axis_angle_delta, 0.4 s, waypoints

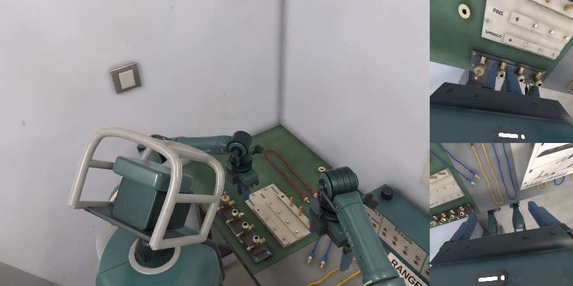R 413 -51 267, 0 0 -100, 0 -100 0, 110. L 368 324 110, 0 -1 -100, 16 -99 1, 20. Base. Camera -5 -517 1096, 26 73 -64, 92 -39 -8

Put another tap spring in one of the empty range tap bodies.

right position: 0.0 0.0 0.0
left position: 5.3 -5.3 -5.1; rotation: 0.05 0.04 -1.00 2.7
